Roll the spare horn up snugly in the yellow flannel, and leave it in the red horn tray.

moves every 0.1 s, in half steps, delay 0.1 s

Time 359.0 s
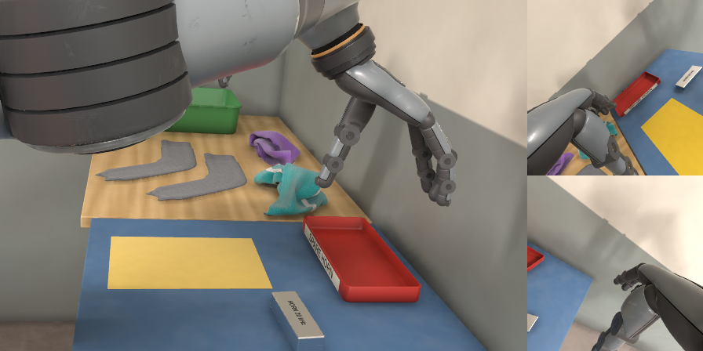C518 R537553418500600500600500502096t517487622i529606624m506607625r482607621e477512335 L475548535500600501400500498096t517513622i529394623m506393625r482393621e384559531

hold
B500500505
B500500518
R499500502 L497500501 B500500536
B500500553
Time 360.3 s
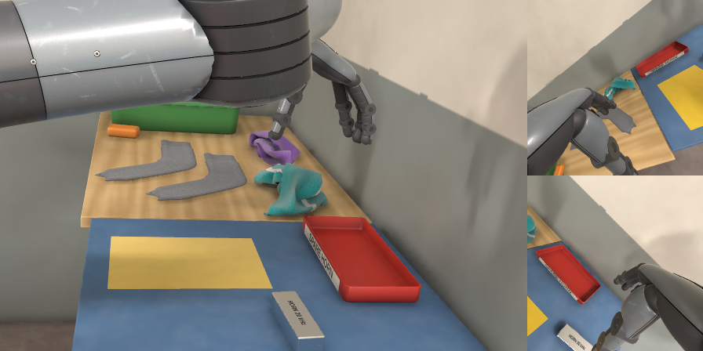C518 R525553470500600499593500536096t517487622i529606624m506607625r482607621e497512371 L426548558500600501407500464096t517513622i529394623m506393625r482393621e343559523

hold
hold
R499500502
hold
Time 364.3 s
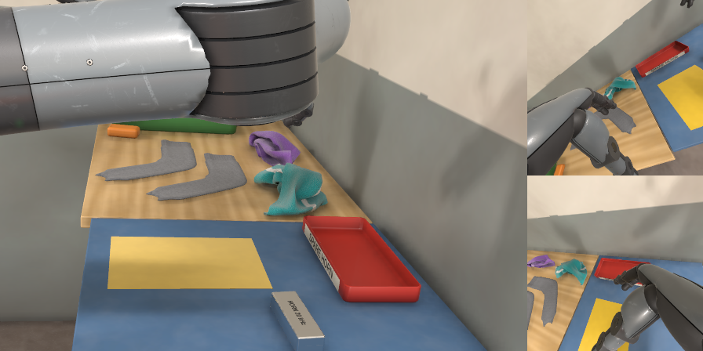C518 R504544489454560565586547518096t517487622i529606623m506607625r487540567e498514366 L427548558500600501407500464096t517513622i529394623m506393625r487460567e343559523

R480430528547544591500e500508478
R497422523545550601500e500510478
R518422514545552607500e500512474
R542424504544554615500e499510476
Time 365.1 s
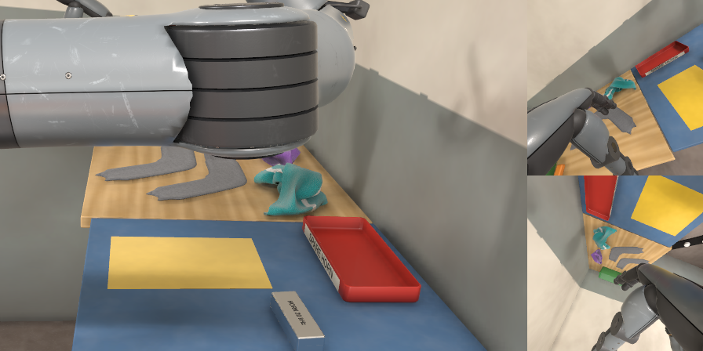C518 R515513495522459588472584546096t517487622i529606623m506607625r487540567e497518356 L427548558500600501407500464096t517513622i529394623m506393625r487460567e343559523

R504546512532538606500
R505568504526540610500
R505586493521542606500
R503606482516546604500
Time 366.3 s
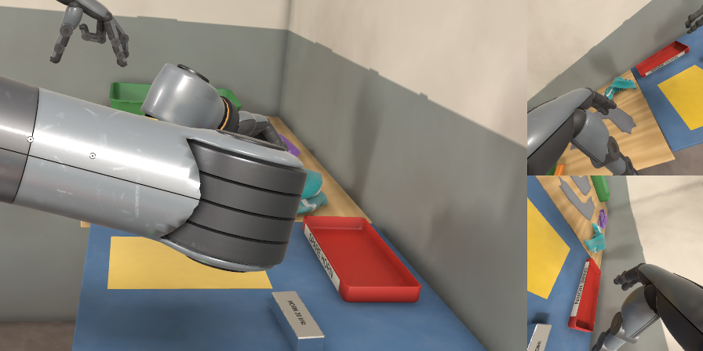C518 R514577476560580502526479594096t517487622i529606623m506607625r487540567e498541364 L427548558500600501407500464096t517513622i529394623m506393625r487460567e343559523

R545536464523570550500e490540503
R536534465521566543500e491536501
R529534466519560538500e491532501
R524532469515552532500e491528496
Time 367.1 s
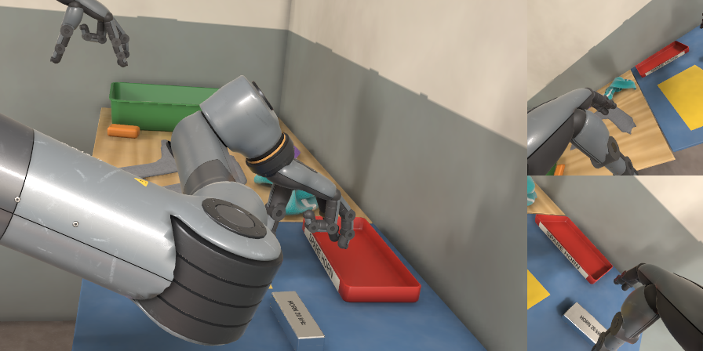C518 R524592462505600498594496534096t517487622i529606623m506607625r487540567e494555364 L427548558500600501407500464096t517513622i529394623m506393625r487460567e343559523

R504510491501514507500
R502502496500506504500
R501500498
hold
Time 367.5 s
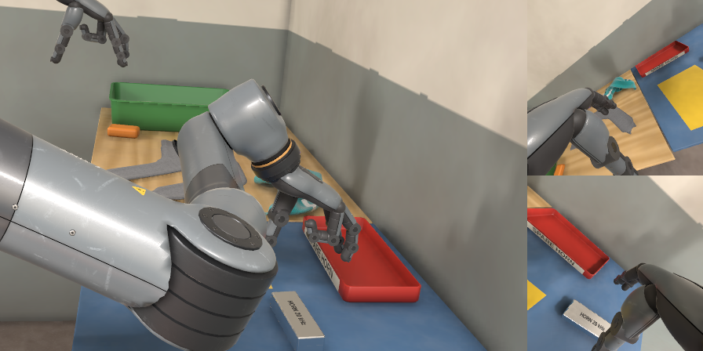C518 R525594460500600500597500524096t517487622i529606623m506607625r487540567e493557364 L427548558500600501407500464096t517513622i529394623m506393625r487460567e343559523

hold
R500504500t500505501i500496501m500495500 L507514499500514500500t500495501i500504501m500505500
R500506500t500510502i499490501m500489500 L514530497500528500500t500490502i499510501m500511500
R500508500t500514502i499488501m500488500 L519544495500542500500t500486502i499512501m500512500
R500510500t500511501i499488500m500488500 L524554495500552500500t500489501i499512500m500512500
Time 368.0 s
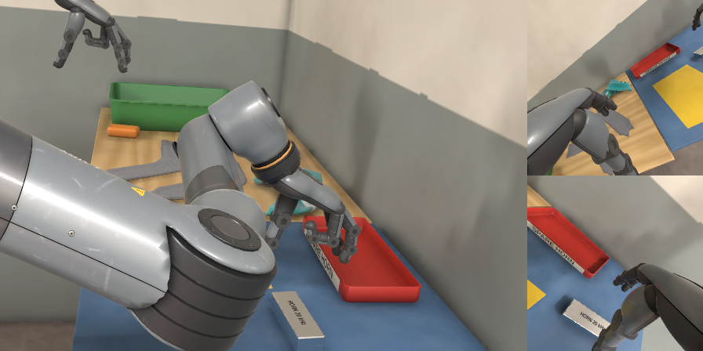C518 R525594460500600500597500525094t517491623i528600625m506602625r487540567e493558364 L429551558500600501404500474094t517509623i529400625m506399625r487460567e343560523

R498512499t500507500i500496500m500494500 L526558494499556497500t500493500i499511500m500512500
R498512499i500496500m500495500 L529558492499556497500i499511500m500512500
R500512500t500503498i500496500m500496500 L529560492500558500500t500496498i499511500m500512500
R502514501t500503501i500494500m500494500r500500499 L527560492500558500500t500491499i500504500m500505500
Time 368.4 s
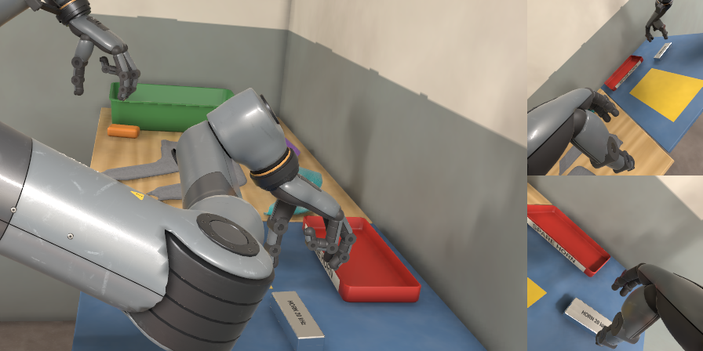C518 R524597460500600500597500525071t517503624i528590625m506591625r487540567e492559364 L435563556501600500401500515066t517497624i527415625m506414625r487460567e346563524

R500514500t500501500i500499500m500498500r500500499 L527562492500558500500t500489500i500505500m500505500
R500512500t500506500i500498500m500498500 L529560492501558498500t500497501
R500512500t500517499i500493500m500493499r500500498 L528558494501558498500t500488499i499510499m500509498r500500498
R500512500t500500499i500501500m500501500r500500501 L526560494500558500500t500497500i500501500m500501500r500501500
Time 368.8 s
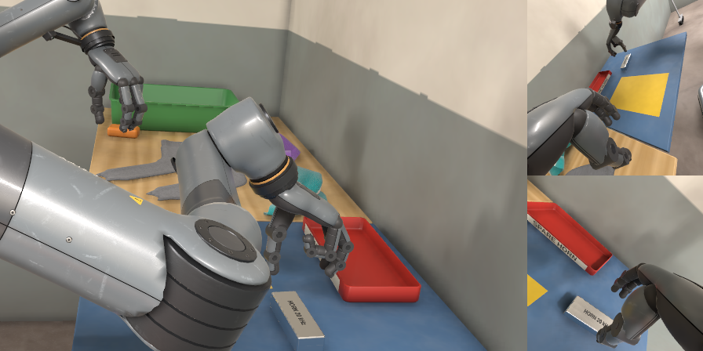C518 R525600460500600500597500525063t517507624i527586625m506586625r487540566e492560364 L441577555500600500417500556049t517488624i526422625m506422625r487460567e353563528

R500510500 L527560492500558500500i500499500m500499500r500501500
R501510498 L529560492501558498500t500501500i500496500r500500501e549486522
R501508498 L529556492501556498500e547478523
R501508498 L525550493500550500500m500499500e545474523
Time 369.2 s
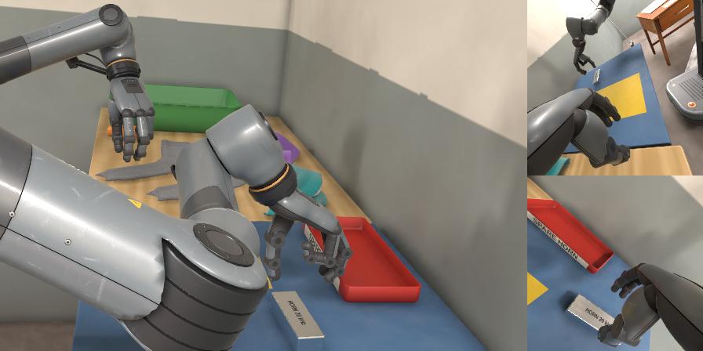C518 R525602460500600500597500525062t517508623i527587625m506587625r487540567e491561364 L447590553500600499450501586044t517484624i526424625m506424624r487460567e364562532

R500506500 L518540494500538500500e536480517
R500504500 L512528498501528498500e527492509
L505514498
L501504498500504500500
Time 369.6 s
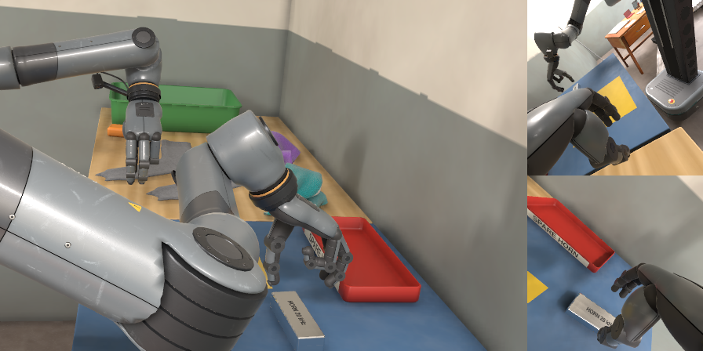C518 R525604460500600500597500525064t517507623i527587625m506587625r487540567e491562364 L451599552500600499478501598044t517483623i526423624m506423624r487460567e373558536

hold
hold
R496520498
R495540496e494510493
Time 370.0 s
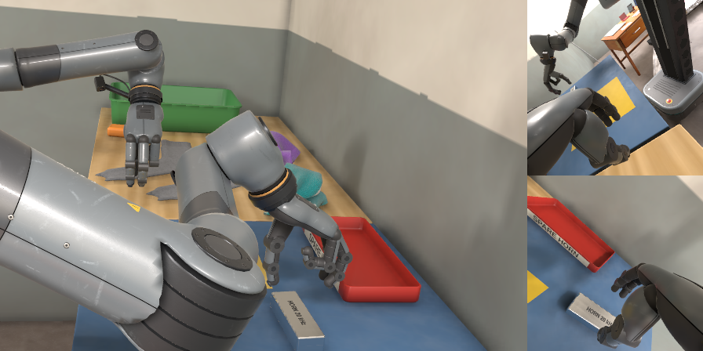C518 R525603460500600500597500525064t517507623i527587625m506587625r487540567e491562364 L451600552500600499480501598044t517483623i526423624m506423624r487460567e373558536

R495546496e494510493
R497538497
R496536498
R498532499
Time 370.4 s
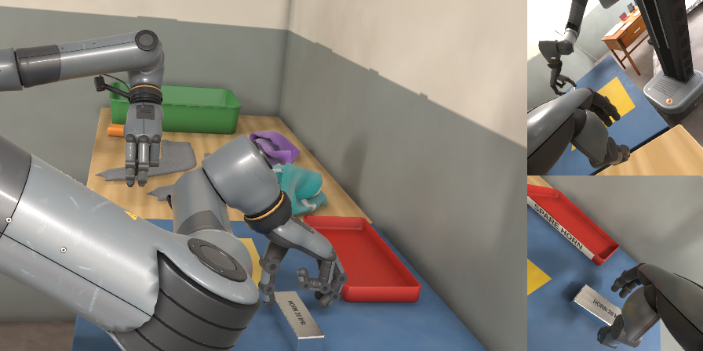C518 R524612460500600499597500525064t517507623i527587625m506587625r487540567e490564363 L451600552500600499480501598044t517483623i526423624m506423624r487460567e373558536

R500530500
R500526500
R498516499
hold
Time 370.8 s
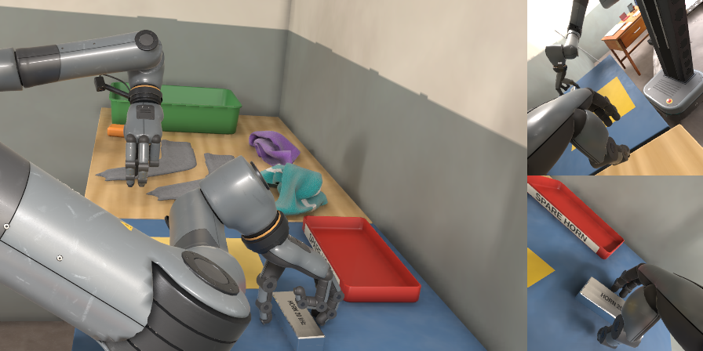C518 R523619459500600499597500525064t517507623i527587625m506587625r487540567e489567363 L451600552500600499480501598044t517483623i526423624m506423624r487460567e373558536

hold
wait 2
Rt500504501i500498500m500497500
Rt500507501i500496500m500495500
Ri500496500m500495500
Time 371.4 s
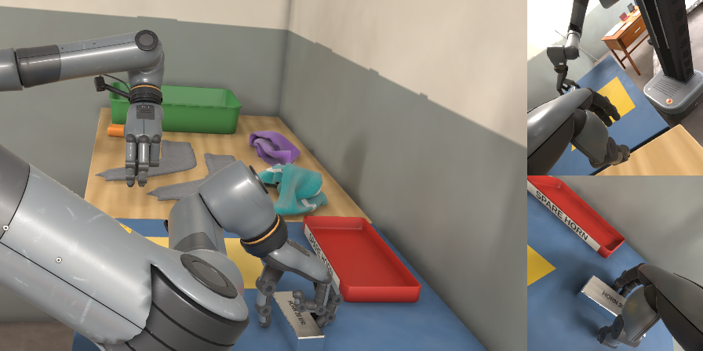C518 R523620459500600500597500525063t517508623i527587625m506586625r487540567e488567363 L451600552500600499480501598044t517483623i526423624m506423624r487460567e373558536

Ri500496500m500495500
Rt500502500i500495500m500495500
Rt500503500i500495500m500495500
Ri500495500m500498500
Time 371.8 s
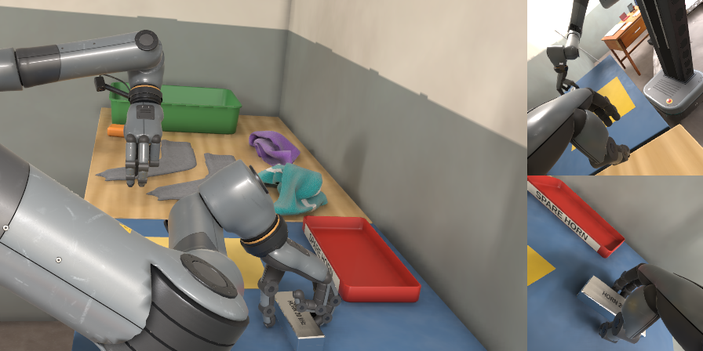C518 R523619459500600500597500525051t517514624i527581625m506580625r487540567e488567363 L451600552500600499480501598044t517483623i526423624m506423624r487460567e373558536

R500500500t500504500i500495500m500501500
Rt500504500i500495500m500501500
Rt499504500i500501500
Rt499505500i500501500
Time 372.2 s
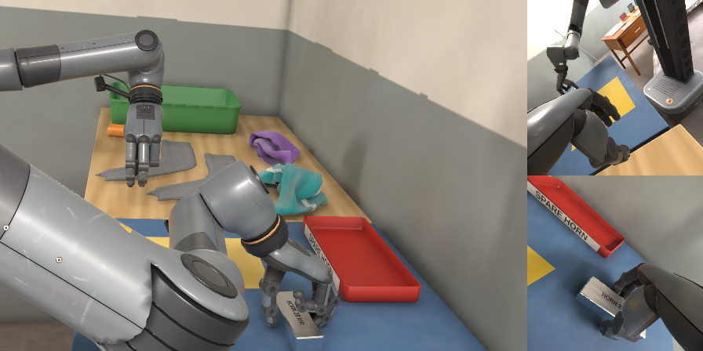C518 R524620459500600500597500525044t517518624i526576625m506579625r487540567e488567363 L451600552500600499480501598044t517483623i526423624m506423624r487460567e373558536

Rt500505500
Rt500506500
Rt500503499i500498500m500498500
Rt501514496i499492498m500493498r500500498
Rt503526491i499485497m500487496r500500497
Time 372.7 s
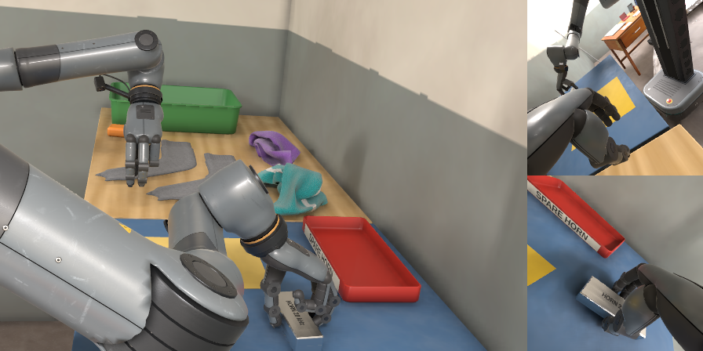C518 R523620459500600500597500525039t517523624i526577625m506579625r487540567e488567363 L451600552500600499480501598044t517483623i526423624m506423624r487460567e373558536

Rt504533487i499482496m500484495r500500497
Rt504532488m500485496r500500497
Rt504532488i498481496m500484496r500500497
Rr500500497
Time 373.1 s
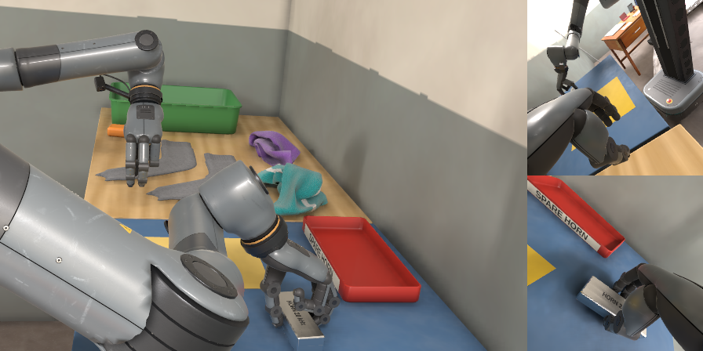C518 R523620459500600500597500525034t516526623i526576624m506576624r487541563e488567363 L451600552500600499480501598044t517483623i526423624m506423624r487460567e373558536

Rr500500497
hold
Rr500501497
hold
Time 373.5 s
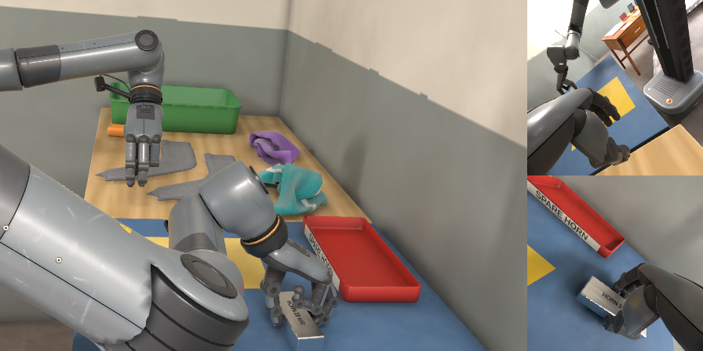C518 R523620459500600500597500525034t516525623i526575625m506576624r487541560e488567363 L451600552500600499480501598044t517483623i526423624m506423624r487460567e373558536

hold
Rr500501499
R500494500
R500474500
R497448503
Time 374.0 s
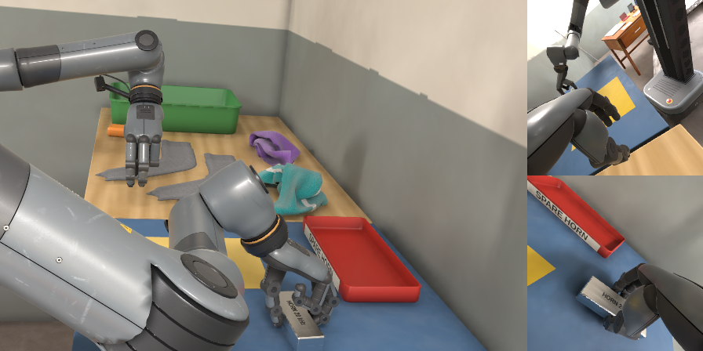C518 R523619459500600499597500525034t516525623i526575625m506576624r487542557e488567363 L451600552500600499480501598044t517483623i526423624m506423624r487460567e373558536

R485432515e512478513
R467430532500502500500e511478531
R448456552500504500500e503492555
R433488568500504500500e492506572
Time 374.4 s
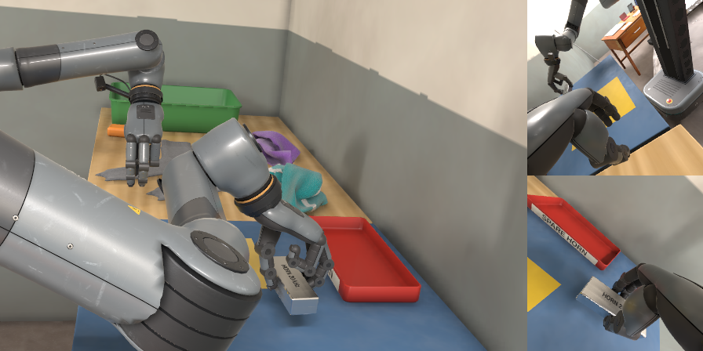C518 R519606464500600500597500523034t516525623i526575625m506576624r487542557e490563366 L451600552500600499480501598044t517483623i526423624m506423624r487460567e373558536

R426504576500504500500e483510579
R426504576e477506582 L500498500
R427506574500502500500e473506582
R427506572500504500500e469502582
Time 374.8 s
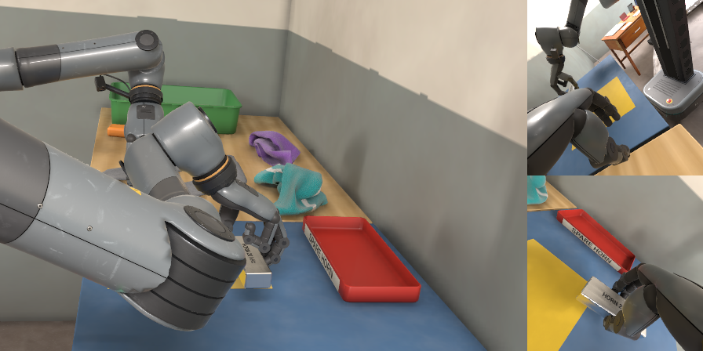C518 R503607481500600500598500521034t516525623i526575625m506576624r487542557e487565383 L451600552500600499480501598044t517483623i526423624m506423624r487460567e373558536

R427506572500504500500e462500582
R428504574501504498500e457496580
R430506571e456488575
R436502562502502501500e466472568
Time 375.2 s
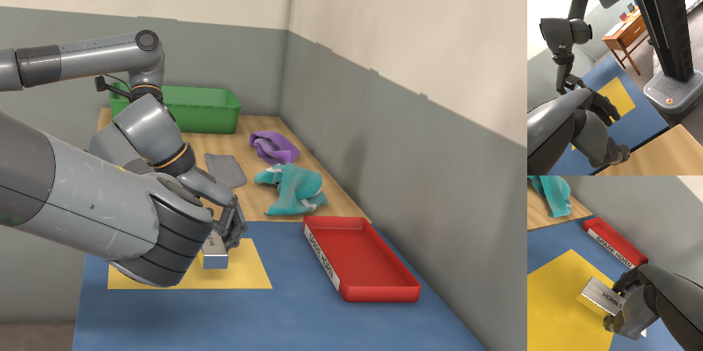C518 R488609498500600499598500518034t516525623i526575625m506576624r487542557e479565401 L451600552500600499480501598044t517483623i526423624m506423624r487460567e373558536

R450502549502502501500e477462556
R467500534e484466539
R485498515e492482520
Re500494506
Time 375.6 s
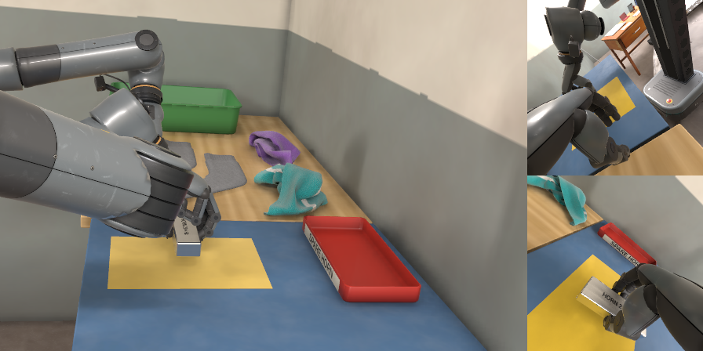C518 R479610508500600500599500517034t516525623i526575625m506576624r487542557e473558414 L451600552500600499480501598044t517483623i526423624m506423624r487460567e373558536

R499498497500500500500
hold
R500500500
R499512502t506532488m500484495r500501499e500492504 L498500499
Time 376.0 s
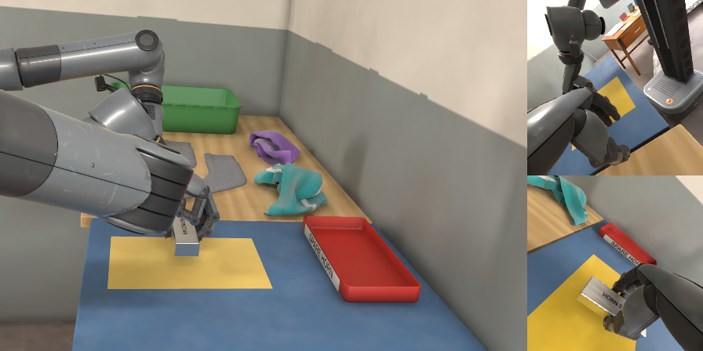C518 R478610508500600500599500517034t516525623i526575625m506576624r487542557e473557414 L451600552500600499480501598044t517483623i526423624m506423624r487460567e373558536

R498526504e501486507
R501528503e500490506
R502524501e500492504 L498500499
R500520500e500492504
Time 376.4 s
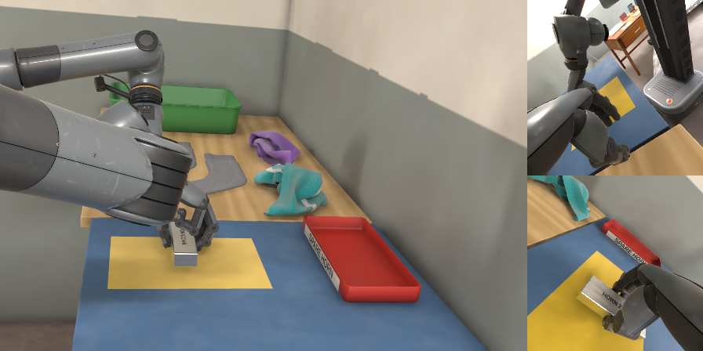C518 R479615508500600500599500517034t517525623i526575625m506576624r486543556e473556415 L451600552500600499480501598044t517483623i526423624m506423624r487460567e373558536

R498518499e498494504
R498510499e499496502
hold
hold
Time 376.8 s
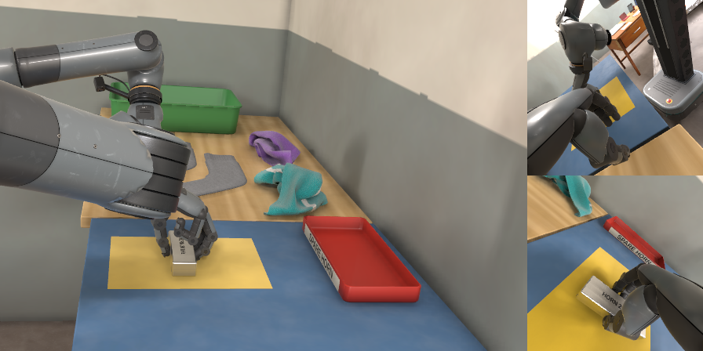C518 R478619509500600500599500517034t517525623i526575625m506576624r486543556e473555416 L451600552500600499480501598044t517483623i526423624m506423624r487460567e373558536

hold
R501496498
hold
R501496498 L499498497
R501496498
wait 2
Rt502525492i499486497m500488496
Rt501509498i500495499m500496499
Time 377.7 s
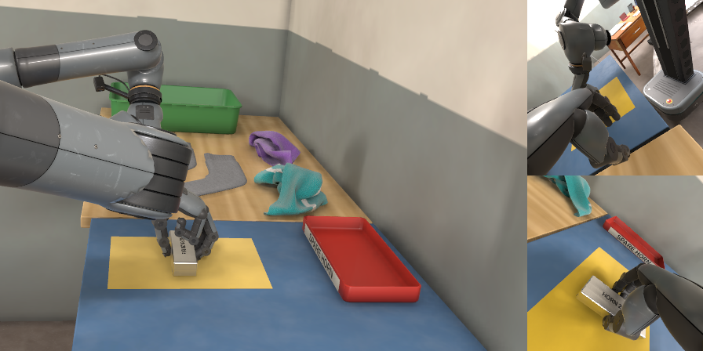C518 R479619508500600500599500517034t517525623i526575625m506576624r486543556e473555416 L451600552500600499480501598044t517483623i526423624m506423624r487460567e373558536

Rt500499500i500501500m500501500e503488503
Rt500499500i500501500m500501500
R501498498t500499500i500502500m500502500
Rt500499500i500502500m500502500
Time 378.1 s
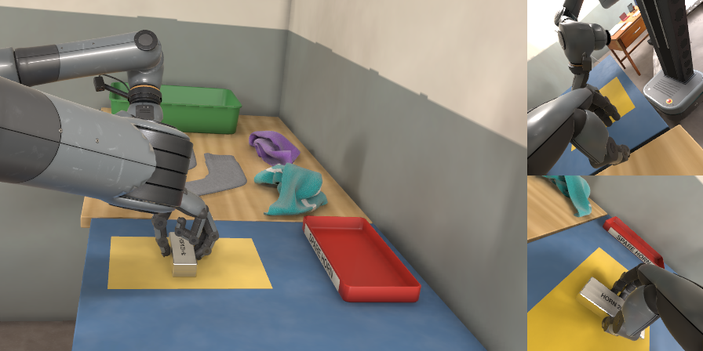C518 R479618508500600500599500517038t517523624i526577625m506577624r486543556e473553416 L451600552500600499480501598044t517483623i526423624m506423624r487460567e373558536

Rt500497500i500503500m500503500
Ri500502500m500501500
Rt500496500i500499500m500499500r500499502
Rt500496500i500497500m500497500r500499505e501492503
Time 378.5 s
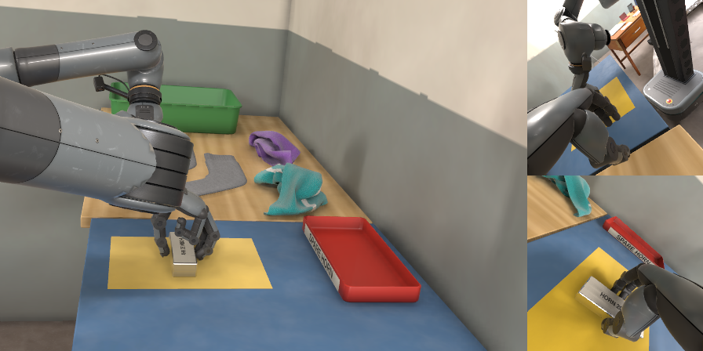C518 R479619508500600500599500517043t517520624i527580625m506580625r486543556e474553416 L451600552500600499480501598044t517483623i526423624m506423624r487460567e373558536

R498496499r500499505
R500476500r500499505e511468505
R498456499r500499505e517452505
R493452495500492500500r500499504e522460494
